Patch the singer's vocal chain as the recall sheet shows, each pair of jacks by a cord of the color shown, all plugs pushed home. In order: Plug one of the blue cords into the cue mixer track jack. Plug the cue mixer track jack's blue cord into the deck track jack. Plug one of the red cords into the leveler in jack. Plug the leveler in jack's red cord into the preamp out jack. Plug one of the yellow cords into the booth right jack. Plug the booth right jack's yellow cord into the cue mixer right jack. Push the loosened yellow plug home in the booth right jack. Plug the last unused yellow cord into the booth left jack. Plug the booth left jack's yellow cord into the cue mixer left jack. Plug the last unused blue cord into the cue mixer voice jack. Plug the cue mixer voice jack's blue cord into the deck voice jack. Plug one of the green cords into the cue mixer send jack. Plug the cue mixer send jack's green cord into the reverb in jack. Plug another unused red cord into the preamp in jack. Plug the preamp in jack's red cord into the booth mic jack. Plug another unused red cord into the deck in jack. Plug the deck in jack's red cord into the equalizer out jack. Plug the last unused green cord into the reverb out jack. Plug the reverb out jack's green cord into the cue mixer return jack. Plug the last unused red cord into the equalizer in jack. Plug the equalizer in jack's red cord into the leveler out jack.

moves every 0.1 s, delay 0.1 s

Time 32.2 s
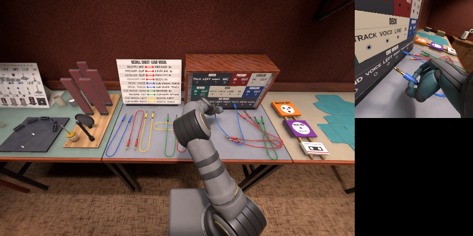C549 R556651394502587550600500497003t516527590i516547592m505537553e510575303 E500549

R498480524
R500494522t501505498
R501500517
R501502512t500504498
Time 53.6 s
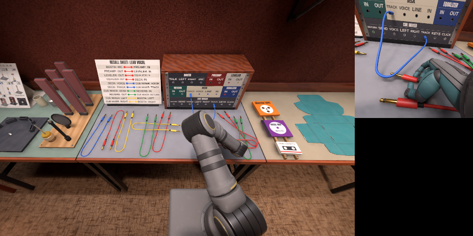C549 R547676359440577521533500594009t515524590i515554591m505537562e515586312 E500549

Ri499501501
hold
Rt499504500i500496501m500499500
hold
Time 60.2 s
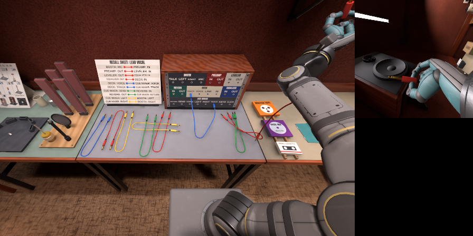C549 R604520354509440579599501489002t512528590i518546590m505538552e555547246 E500549

hold
R500500502
hold
hold
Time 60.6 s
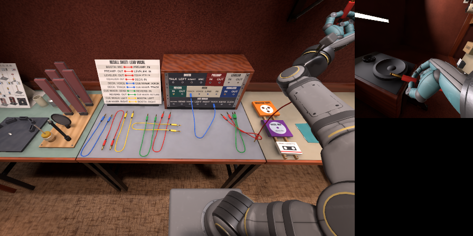C549 R604520354509440579599500489002t514528590i516547591m505538552e555547246 E500549

hold
hold
hold
hold
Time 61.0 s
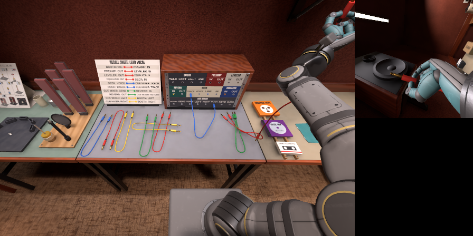C549 R604520354509440579599500489002t514528590i516547591m505538552e555547246 E500549

hold
hold
hold
hold
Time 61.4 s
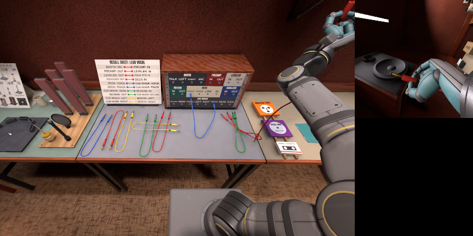C549 R604520354509440579599501489002t514528590i516547591m505538552e555547246 E500549

hold
hold
R500503500
R500507500
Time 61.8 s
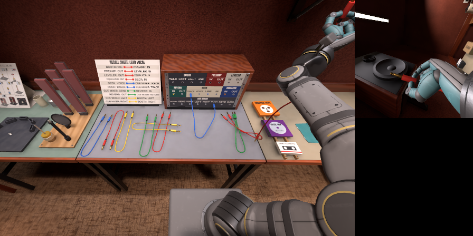C549 R604520354509440579599501489002t514528590i516547591m505538552e555547246 E500549

R500514501500501500500t501511494
R500521501500502500500
R497529499500503500500
R493536496500504500500
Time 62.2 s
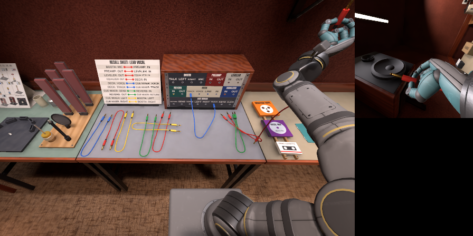C549 R604525354510440579599500488002t514528590i516547591m505538552e555547246 E500549

R486537489500505500500
R478536484500506500500
R472532480500506500500
R470530477500507500500
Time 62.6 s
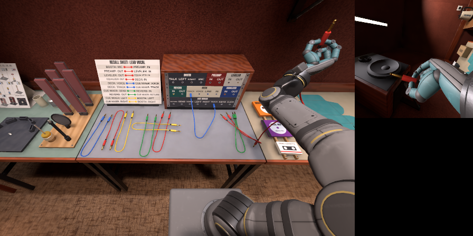C549 R600536350514440579598500482002t514528590i516547591m505538552e554547246 E500549

R469528477499507500500
R469526477500508500500
R470521478500508500500e505503494
R475514482500508500500
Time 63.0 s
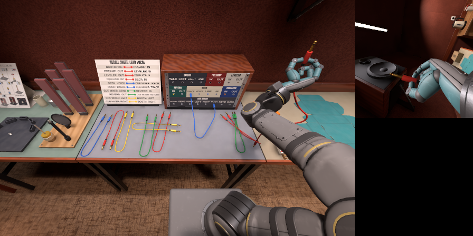C549 R590546342521440577597500474002t514528590i516547591m505538552e556548242 E500549

R488496492500508500500
R503478504500507500500
R515464513500507500500t501508497i501494497
R520459516500507500500t500505498i500497498
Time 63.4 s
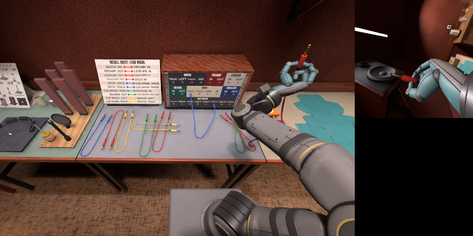C549 R586544340527440575594500466002t514528590i516547591m505538552e556548242 E500549

R522459517500507500500i500496498
R521459517500506500500t501507497i501494497
R520462516500505500500t501508496i501493496
R518465514500504500500t501509496i501492496
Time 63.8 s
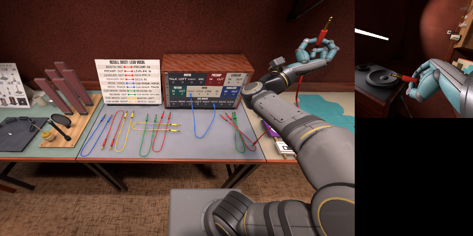C549 R593531345533440573591500459003t513528591i516547591m505538552e553547246 E500549

R514473511500503500500t501510495i501491495
R511480508t501511495i502490495
R507487506500501500500
R505491504i502491495
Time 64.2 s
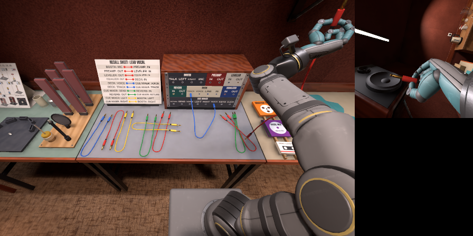C549 R598522348535440572590500456002t512528590i516547591m505538552e549545250 E500549

R504494503
hold
hold
hold
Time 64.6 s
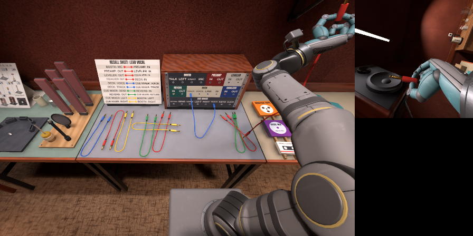C549 R599520349536440572590500456002t512528590i516547591m505538552e548545252 E500549

hold
hold
hold
hold
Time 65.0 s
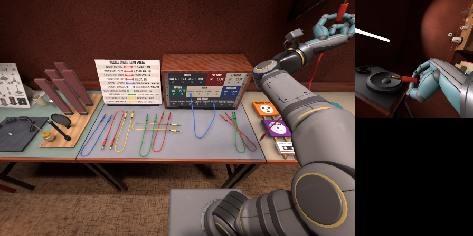C549 R599520349536440572590500456002t512528590i516547591m505538552e548545252 E500549

hold
hold
hold
hold
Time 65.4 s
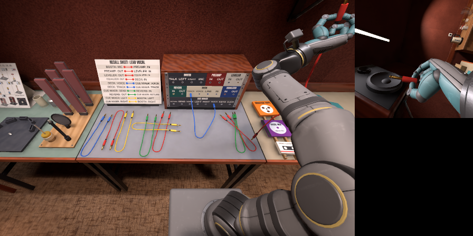C549 R599520349536440572590500456002t512528590i516547591m505538552e548545252 E500549

hold
hold
hold
hold
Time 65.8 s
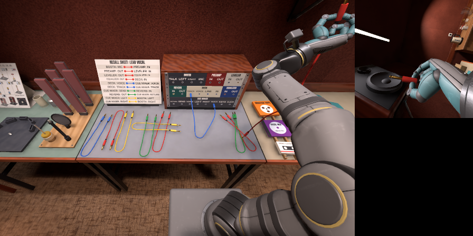C549 R599520349536440572590500456002t512528590i516547591m505538552e548545252 E500549

hold
Rt503511494
hold
hold
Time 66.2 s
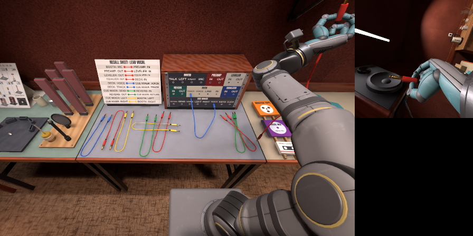C549 R599520349536440572590500456002t512528590i516547591m505538552e548545252 E500549

hold
hold
hold
hold
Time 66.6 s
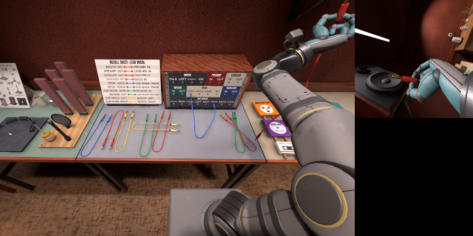C549 R599520349536440572590500456002t512528590i516547591m505538552e548545252 E500549

hold
hold
hold
hold
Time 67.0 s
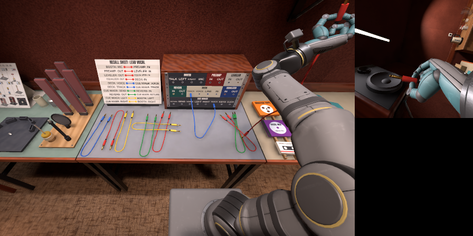C549 R599520349536440572590500456002t512528590i516547591m505538552e548545252 E500549

hold
hold
hold
hold
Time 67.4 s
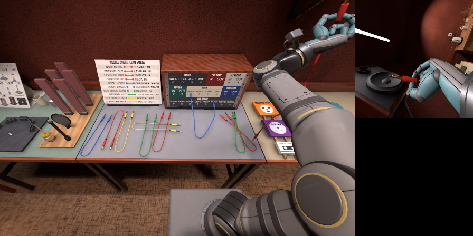C549 R599520349536440572590500456002t512528590i516547591m505538552e548545252 E500549

hold
hold
hold
hold
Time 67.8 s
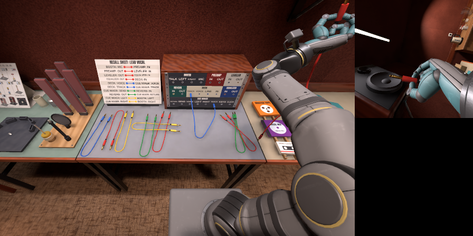C549 R599520349536440572590500456002t512528590i516547591m505538552e548545252 E500549

hold
hold
hold
hold
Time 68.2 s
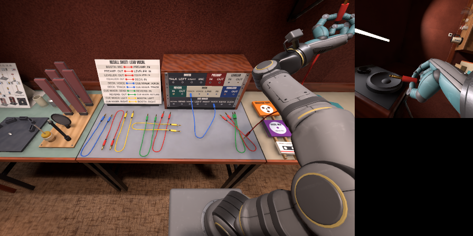C549 R599520349536440572590500456002t512528590i516547591m505538552e548545252 E500549

hold
hold
hold
hold
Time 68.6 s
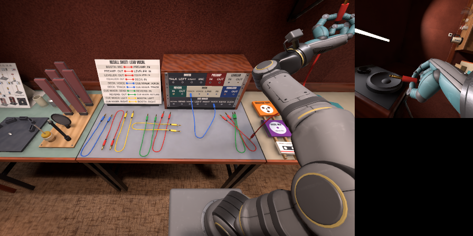C549 R599520349536440572590500456002t512528590i516547591m505538552e548545252 E500549

hold
hold
hold
hold
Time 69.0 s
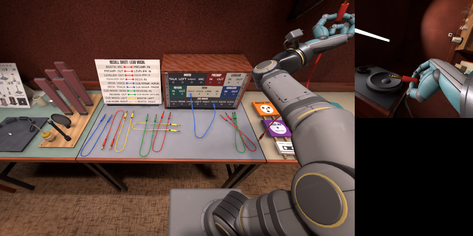C549 R599520349536440572590500456002t512528590i516547591m505538552e548545252 E500549

hold
hold
hold
hold
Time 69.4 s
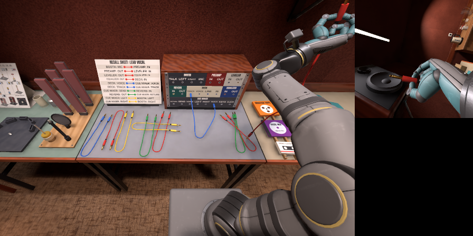C549 R599520349536440572590500456002t512528590i516547591m505538552e548545252 E500549

hold
hold
hold
hold
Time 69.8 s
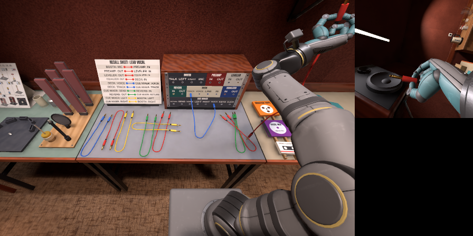C549 R599520349536440572590500456002t512528590i516547591m505538552e548545252 E500549

hold
hold
hold
Rt504511495
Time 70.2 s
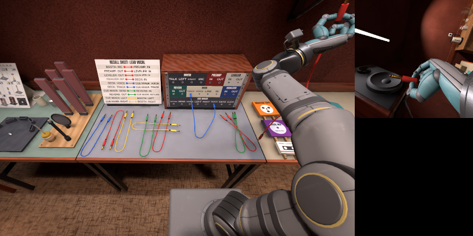C549 R599520349536440572590500456002t512528590i516547591m505538552e548545252 E500549

hold
hold
hold
hold
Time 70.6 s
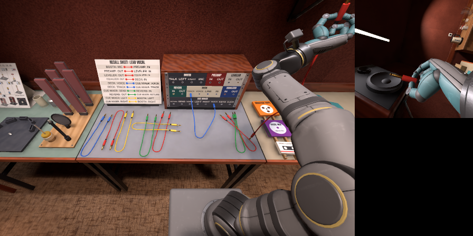C549 R599520349536440572590500456002t514528590i516547591m505538552e548545252 E500549

hold
hold
hold
hold
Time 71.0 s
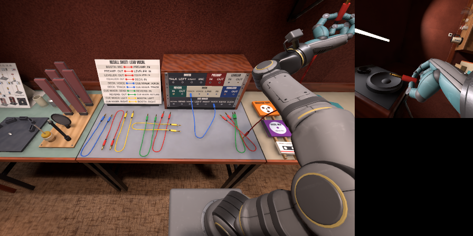C549 R599520349536440572590500456002t514528590i516547591m505538552e548545252 E500549

hold
hold
hold
hold
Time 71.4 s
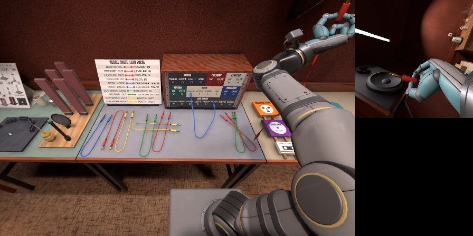C549 R599520349536440572590500456002t514528590i516547591m505538552e548545252 E500549

hold
hold
hold
hold
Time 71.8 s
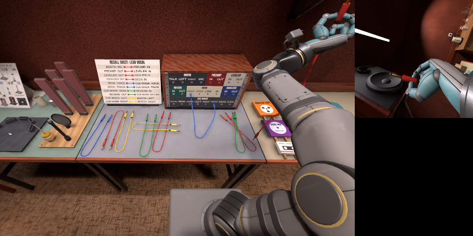C549 R599520349536440572590500456002t514528590i516547591m505538552e548545252 E500549

hold
hold
hold
hold
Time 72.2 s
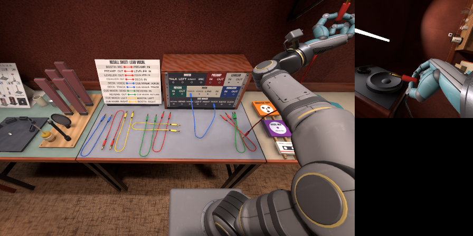C549 R599520349536440572590500456002t514528590i516547591m505538552e548545252 E500549

hold
hold
Rt501511494i501492496
hold
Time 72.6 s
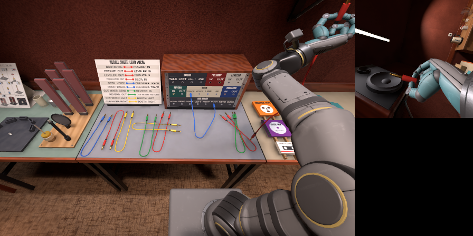C549 R599520349536440572590500456002t514528590i516547591m505538552e548545252 E500549

hold
hold
hold
hold
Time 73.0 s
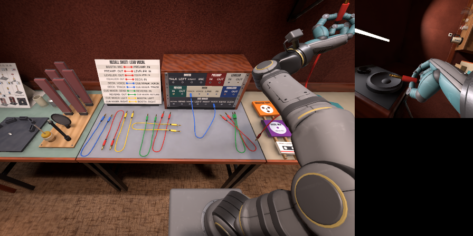C549 R599520349536440572590500456002t513528590i517547591m505538552e548545252 E500549

hold
hold
hold
hold
